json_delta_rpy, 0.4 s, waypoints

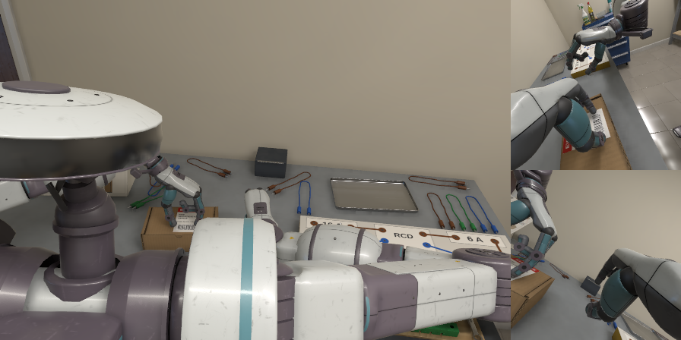R 655 -213 989, 70 4 -71, 71 4 70, 30, tips 21 23 153, 22 93 155, 9 55 93. L 647 -11 951, -19 0 -98, -9 100 2, 29, tips 21 -25 153, 21 -95 155, 9 -54 93. Base. Camera -283 -206 1711, 85 -1 -53, 1 -100 3

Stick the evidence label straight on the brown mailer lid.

{"right": {"position": {"x": -0.3, "y": -0.3, "z": 0.2}, "thumb": {"thumb_x": 0.1, "thumb_y": -0.3, "thumb_z": 0.0}, "index": {"index_x": -0.1, "index_y": 0.1, "index_z": 0.0}, "middle": {"middle_x": 0.0, "middle_y": 0.0, "middle_z": 0.1}}, "left": {"position": {"x": 9.8, "y": 20.9, "z": 32.3}, "rotation": {"roll": -0.2, "pitch": -1.1, "yaw": -0.1}, "grip": 0.34, "thumb": {"thumb_x": 0.0, "thumb_y": 9.0, "thumb_z": 1.0}, "index": {"index_x": -0.1, "index_y": -4.5, "index_z": -0.5}, "middle": {"middle_x": 0.0, "middle_y": 0.0, "middle_z": 0.1}}}
